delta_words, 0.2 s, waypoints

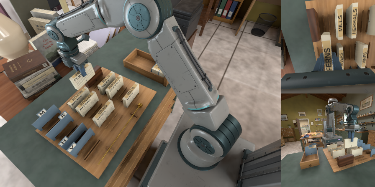R -291 515 501, 0 100 2, 85 1 -53, 20. Base. Camera 697, -1 81 59, 100 2 0

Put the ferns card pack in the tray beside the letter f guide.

R right 48 down 3 away 27 tipaway 0 close 20 B500500500
